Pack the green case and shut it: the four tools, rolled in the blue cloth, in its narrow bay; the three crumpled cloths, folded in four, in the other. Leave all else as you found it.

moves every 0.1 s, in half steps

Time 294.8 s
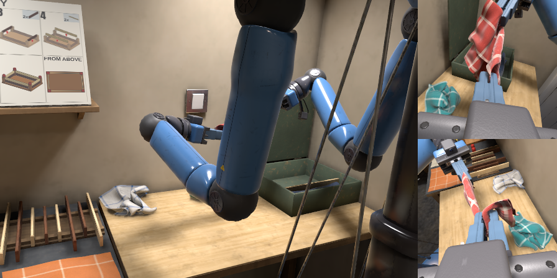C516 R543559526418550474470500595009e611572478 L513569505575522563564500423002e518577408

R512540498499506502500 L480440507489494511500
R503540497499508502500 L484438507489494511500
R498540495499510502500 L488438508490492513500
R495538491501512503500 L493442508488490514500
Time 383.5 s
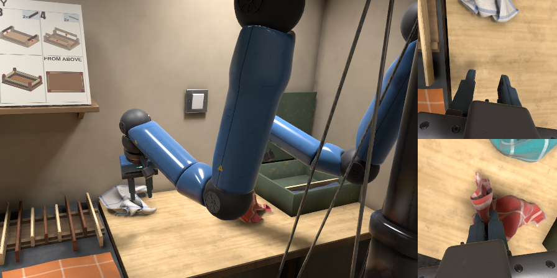C516 R529614508486599509555500583009e602575460 L459611476501596527596491528036e515577408

R475538460497498492500
R473536459498498495500
R473538459498500495500
R473538459496500494500
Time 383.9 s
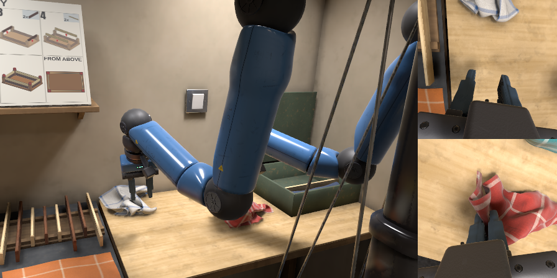C516 R523623499492599507554498584009e599574459 L460611476501596527596491528036e515577408

R471534458496500494500
R472532457498500495500
R472528457498500495500
R471524454497500497500
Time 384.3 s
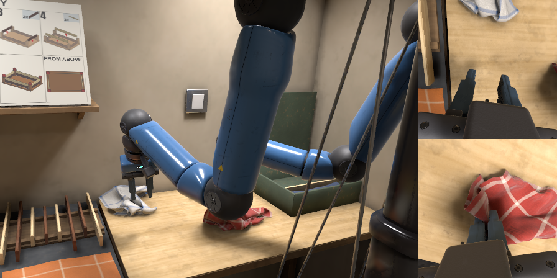C516 R517630489497600505554497584008e593573458 L460611476501596527596491528036e515577408

R469520453497500497500
R469518453500500496500
R469516453500500496500
R473510459499500497500
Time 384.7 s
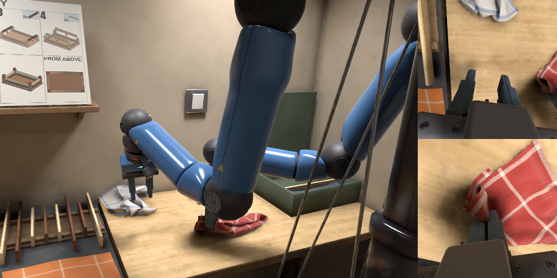C516 R510635479500600504554496584008e587570456 L460611476501596527595491528036e515577408

R480506470499500497500
R491502484
R498500495
hold
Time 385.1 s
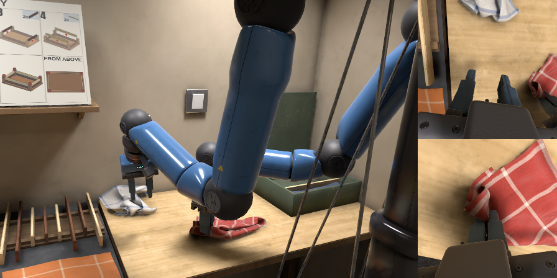C516 R507636474502600504554496584008e584569456 L460611476501596527595491528036e515577408

hold
R500498500500500500522 L501500503501508503500
R500496500 L502500505500516504500
R500488500 L506502507499524504500
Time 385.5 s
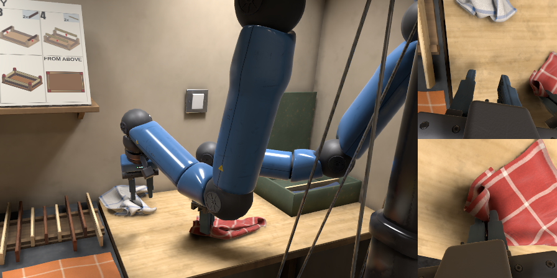C516 R507635475502600504554496584008e584569456 L460611477501596528597492522036e515577408

R500476500 L508502507498530506500
R500462500 L509504510499532508500
R503454499 L511504511499532508500
R511466504499496502500 L511504511498532506500
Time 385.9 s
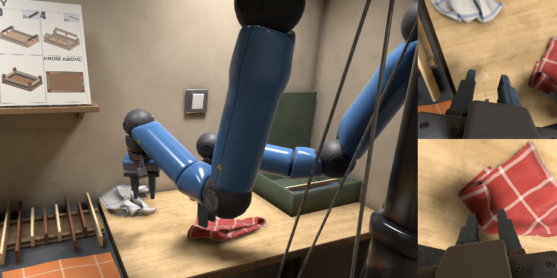C516 R507628474501600504554496584030e584570455 L462612479503597526600498498036e515577409

R523482512499494502500 L513504512498532506500
R535490516499492502500 L514506512499530508500
R541490521499488504503 L516506513499530508500
R547490523498486506500 L517506511498532506500
